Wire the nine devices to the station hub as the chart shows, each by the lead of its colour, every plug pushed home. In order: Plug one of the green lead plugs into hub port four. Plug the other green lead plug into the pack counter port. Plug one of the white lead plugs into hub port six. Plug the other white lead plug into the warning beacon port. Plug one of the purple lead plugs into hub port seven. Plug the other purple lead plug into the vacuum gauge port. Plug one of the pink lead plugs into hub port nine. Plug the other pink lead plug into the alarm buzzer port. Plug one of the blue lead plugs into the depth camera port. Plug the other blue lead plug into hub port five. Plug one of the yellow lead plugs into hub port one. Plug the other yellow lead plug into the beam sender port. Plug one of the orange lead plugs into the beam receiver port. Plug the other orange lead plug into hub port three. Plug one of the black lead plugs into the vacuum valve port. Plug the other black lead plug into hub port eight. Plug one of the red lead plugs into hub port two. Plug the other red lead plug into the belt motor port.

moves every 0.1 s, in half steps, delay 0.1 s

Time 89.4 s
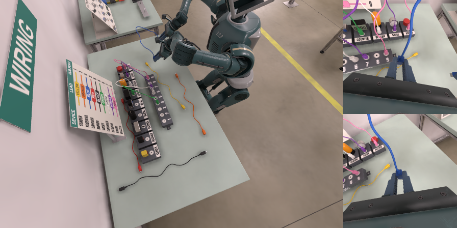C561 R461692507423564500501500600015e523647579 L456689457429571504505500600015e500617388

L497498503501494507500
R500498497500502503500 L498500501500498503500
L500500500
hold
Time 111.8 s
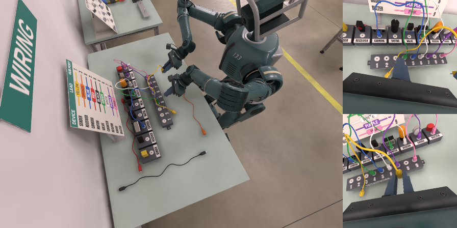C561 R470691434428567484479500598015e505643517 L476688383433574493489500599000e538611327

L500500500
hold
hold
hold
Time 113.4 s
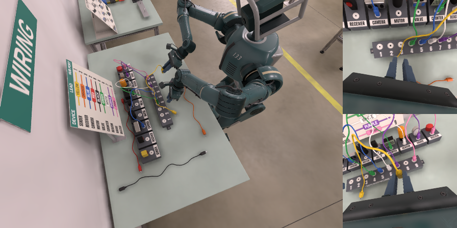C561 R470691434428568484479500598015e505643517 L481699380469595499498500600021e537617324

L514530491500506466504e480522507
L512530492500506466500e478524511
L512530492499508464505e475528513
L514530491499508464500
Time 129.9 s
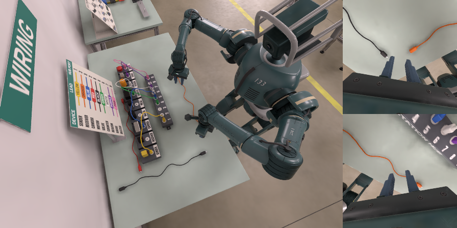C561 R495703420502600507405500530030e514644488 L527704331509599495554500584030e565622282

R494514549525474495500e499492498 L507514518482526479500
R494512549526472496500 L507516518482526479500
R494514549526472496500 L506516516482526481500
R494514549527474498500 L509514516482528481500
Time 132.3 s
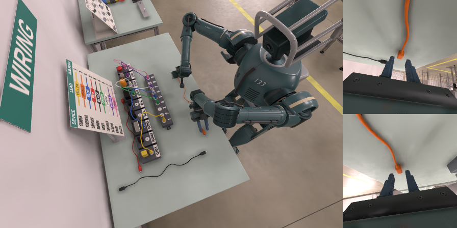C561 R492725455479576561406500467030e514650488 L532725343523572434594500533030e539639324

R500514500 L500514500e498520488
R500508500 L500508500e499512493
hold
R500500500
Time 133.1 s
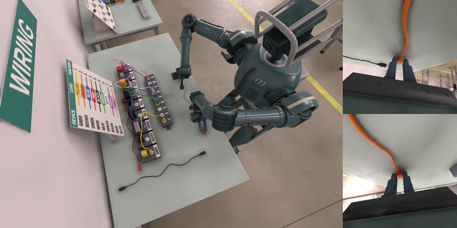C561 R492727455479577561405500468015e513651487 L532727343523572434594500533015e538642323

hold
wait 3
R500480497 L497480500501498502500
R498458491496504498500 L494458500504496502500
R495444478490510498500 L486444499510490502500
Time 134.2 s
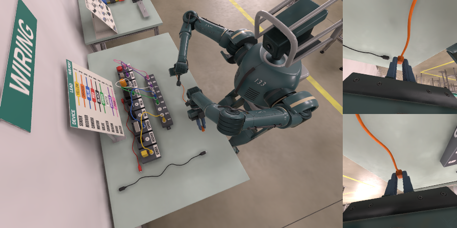C561 R490712446489585552402499480015e513645487 L526712343527581448589500546015e543632312

R485456442473526496500 L463454500523474515500
R485456442473526499500 L463452500521474516500
R485458442473526499500 L464454501520474514500
R485458442474526501500e494480487 L463454503519474516500
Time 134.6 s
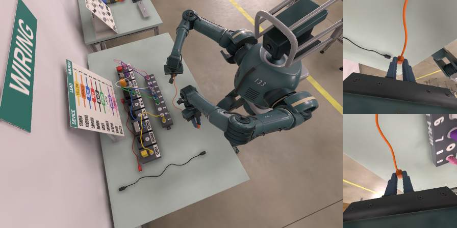C561 R486703434500594535400500500015e512642484 L519702343526591468578500563015e547627303

R486458444474526501500 L463454500518474519500
R489464447474526504500 L467460499518474519500
R490472454474526506500 L472470500517474520500
R490482464474524506500 L476480502515474521500
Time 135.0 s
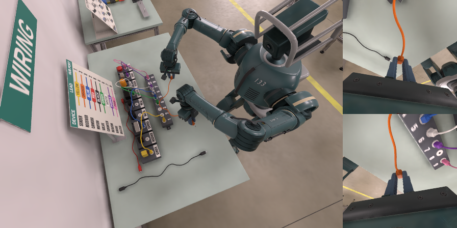C561 R484694422503599516402500520015e511639482 L511693343518597486564500577015e552624297

R493490470474526506500 L480488501515474521500e524490469
R494496471475526508500 L483494501515474521500e525488471
R495500475477526509500 L484498500514474522500e525492471
R495500475475526511500 L484498500512474524500
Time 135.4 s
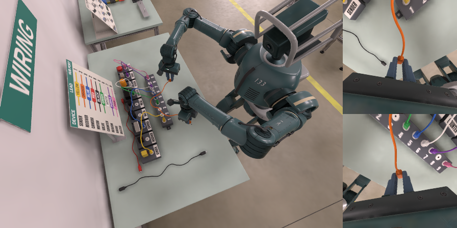C561 R482692414497600495409500541015e513641485 L506690343501600500545500589015e557622291

R495498475476526512500 L484498500511474525500
R495498475478524514500 L484496500509474526500
R494500474476524515500 L484496500508474525500
R495500473476526515500 L484498500508474525500
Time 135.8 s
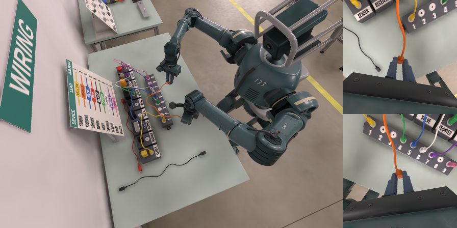C561 R481692410487597481417500555015e516643490 L503690343484599505528500596015e561620286

R496500474479526515500 L486498502506474526500
R495498475480526517500 L486496502504474526500
R495498475481526518500 L486498502504474526500
R496500474483524520500 L484498503502474527500
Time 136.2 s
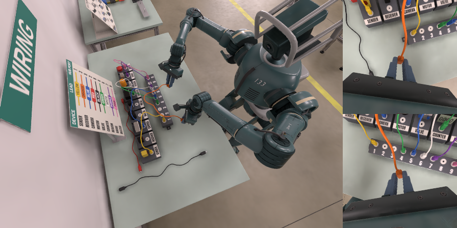C561 R479691404470590470430500571015e518645492 L500689343464593503509500600015e564618285

R496500474483524520500 L483498501501474526500
R495500475483526520500e492498491 L483498501498474525500
R496500474484526521500 L484498500498474525500
R496500474487526522500 L486498502498474525500
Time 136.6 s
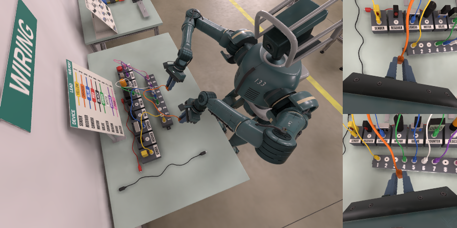C561 R478691398447578467447500585015e516645490 L496689344445583492487500599015e562614289

R495500475488526520500 L483498501495474525500
R492500475490522522500 L476498499494476524500e477494538
R489500478491520521500 L466498494496480519500e477500535
R487502482495514512500 L445498484498486513500e480510522
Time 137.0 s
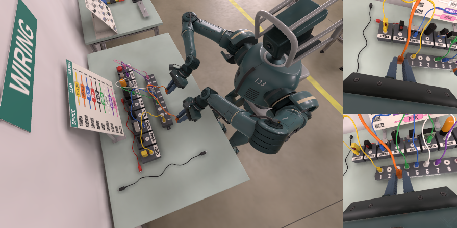C561 R477692393432568471461500592015e510647482 L492689344434573480471500596015e558614297

R484502484497508505500 L426502474498492507500e481518511
R481506487 L413504469e481524508
R478508487498500501500 L406506467
R476516487 L409518467
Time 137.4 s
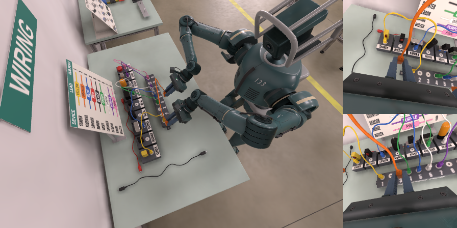C561 R473692390428564474466500594015e507648478 L475689338433570475466500594015e553619299

R473524484 L413534469
R470536480 L420552471
R469544482e488514476 L428562474e467558523
R471544485 L445558481e474550522
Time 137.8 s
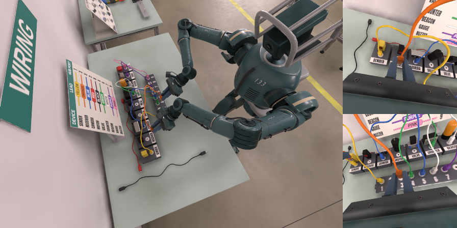C561 R467699386428564473466500594015e505651473 L457698331433570475466500594015e546631303

R475534489 L463546487e479542518
R488520495 L482526494
hold
L500500500
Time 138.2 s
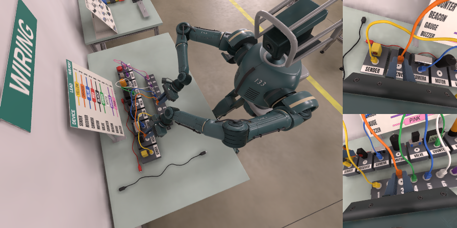C561 R463705384428564473465500594015e504653471 L450706329432569476466500594015e544636305

R500498500
hold
hold
hold
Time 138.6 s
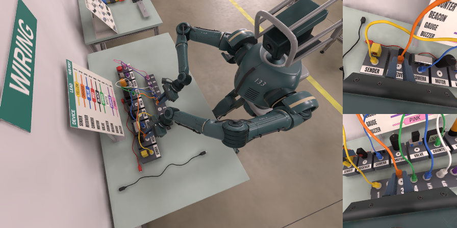C561 R463705384428564473466500594015e504653471 L450706329432569476466500594015e544636305

hold
hold
R502510499 L500510503
R505522496502500499500 L500522506
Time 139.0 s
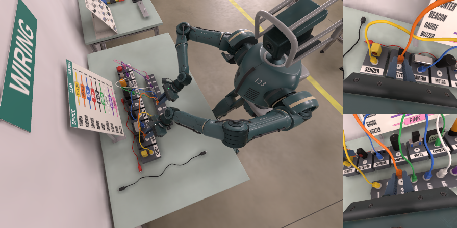C561 R463705384428564473465500594015e504654471 L450707329432570476466500594015e544637305

R505532493 L498530507
R505534493 L497530505
R503528497 L498528504
R503520500 L500520503
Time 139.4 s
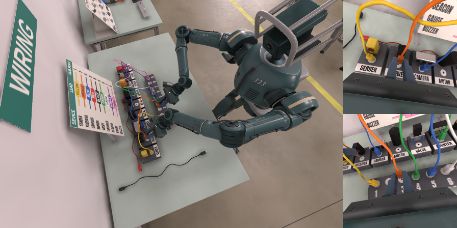C561 R464712383428564474466500594015e503657469 L449713330432570476466500594015e542641307

R502516499 L500518500
R500516500 L500516500
R500518500 L500516500e499520496
R500520500 L500520500e498528494
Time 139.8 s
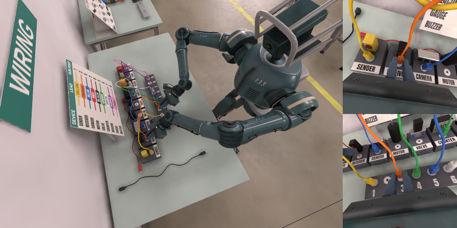C561 R464715383428564473466500594015e503659469 L449716330432569475466500594015e542644307

R500526500502500499500 L500526500
R500528500 L499528498
R498532501 L497530500
R498534501 L497532500
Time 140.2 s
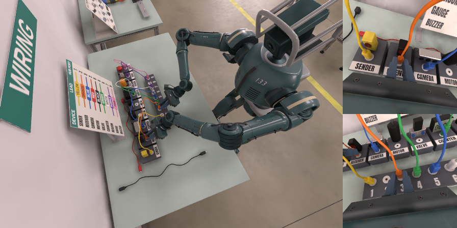C561 R464717383426562473466499594015e503661468 L449719330431568475466500594015e542647306

L497526500
hold
hold
R498516501 L497514500
R498506501e497486497 L497506500
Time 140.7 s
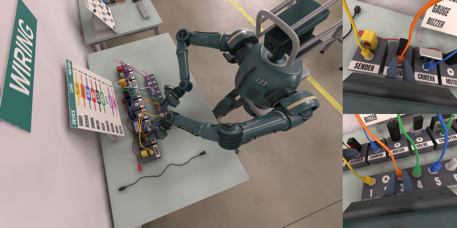C561 R464717383426562473466499594015e503661468 L449719330431568475466500594015e542647306

R498502501e498488494 L499502498502500496500
R498502501502500496515 L499502498500500497515
hold
R500500500
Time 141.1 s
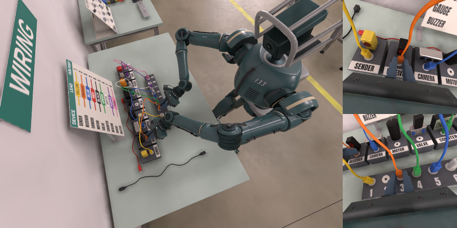C561 R464718383428564474465500594025e503660468 L449718330432569475466500594015e542647306

hold
hold
hold
L498498501
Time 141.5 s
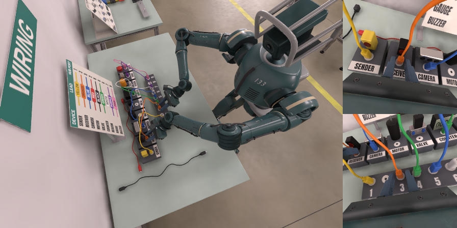C561 R464718383428564474466499594030e503660468 L449719330433570475466501594030e542647306

hold
R501498502 L504496502
R516486507 L518484506
R533470514 L533464511
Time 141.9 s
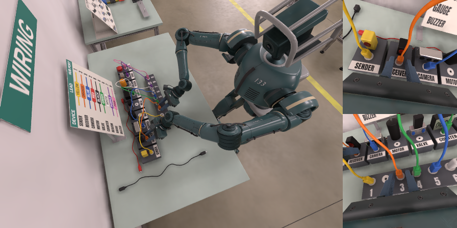C561 R465716383428565474465499594030e503659469 L451717330433570475466501594030e542645305

R548456520 L551446520
R553450523 L565436524
R549454524 L574434526e526436478
R539462522 L579440528e527438482
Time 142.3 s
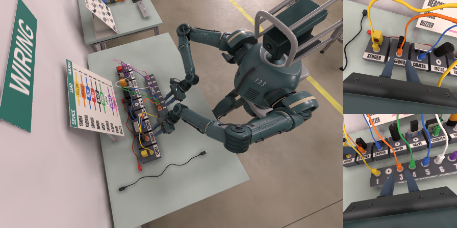C561 R476706388428564474465500594030e506655475 L464704335432569476466500594030e547633300

R528470518 L585452530e525448487
R520474512 L592464532502500499500e524456488
R519478510502498496500 L593474523502502496500e527462482
R522482508504492492500 L591480509502506493500e534468472
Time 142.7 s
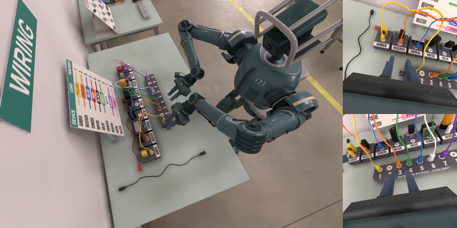C561 R482700391430566473464500593030e507652478 L486695342433570477468500595030e553623296

R525486505507486486500 L589490488504514486500e547476450
R532488504510482481500 L588498468504518481500
R537488503512478477500 L583504456505522478500
R537490503513476476500 L584506450503524476500
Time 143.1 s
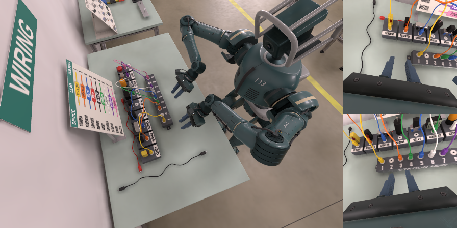C561 R488697392442576470453499588030e510648482 L502694336439578487479500598030e565619282

R535492502513476476500 L582506449503524476500e591498431
R534492503515478477500 L578506450502522477500
R529492504513480481500e503478497 L566506457502520480500
R523494502510486487500 L549506469500514484500
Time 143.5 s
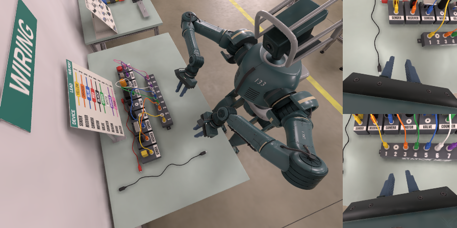C561 R496695392461587470438500579030e511644483 L519695326451587498496500600030e584620269

R511498501506492492500 L527502482499508490500
R503500500 L509502495
hold
hold
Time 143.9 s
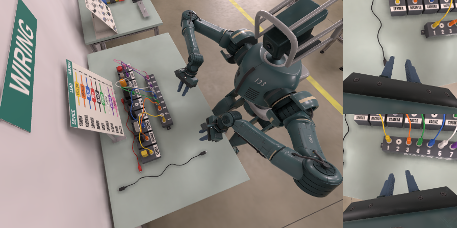C561 R497695392465589471435500576030e511643483 L522695324455589500500500600030e588621267

B500500501
B502501509
B505504523
L499500498 B509508540
B512512554
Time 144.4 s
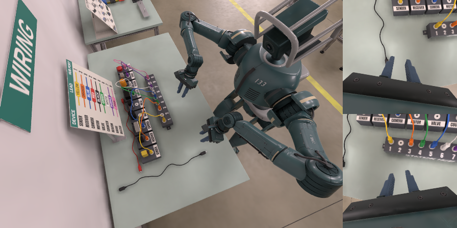C561 R496695386467589469432500573030e504643474 L525695319455589498495500600030e595621264

B514513563
B514514567
B514514567
B513513563
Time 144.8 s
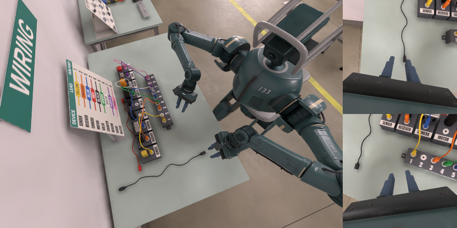C561 R496695357473589463419500559030e486643444 L537695297456589489476500597030e617621256

B511511554
B508508541
B505504524
hold
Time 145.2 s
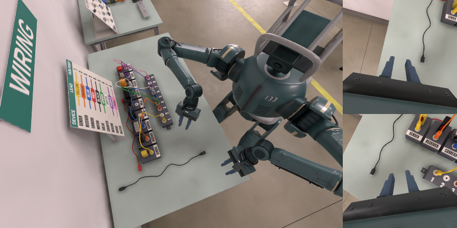C561 R500695334479589460411500546030e478643423 L549695281458589483461500592030e632621254

hold
hold
hold
hold
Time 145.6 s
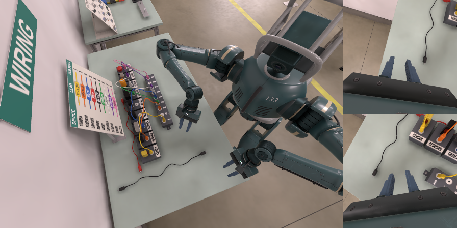C561 R500695335479589460411500546030e478643424 L549695282458589483462500592030e632621254

R495490494504494499500 L495496504502500496500
R488480489509486495500 L492490509504500489500
R481472484515478493500 L490486513507500484500
R479468481519474494500 L489482517507500481500
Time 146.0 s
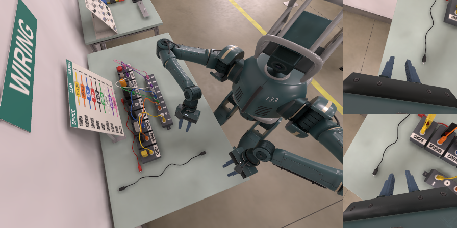C561 R498692333484591463408500540030e478641422 L548694283463592484461500592030e628619255

R479464478520472496500 L487480519509500479500
R479460476520470493500 L487480519509500479500
R478462477522470495500 L487480519509500479500
R478462477521470498500 L486480520509500479500
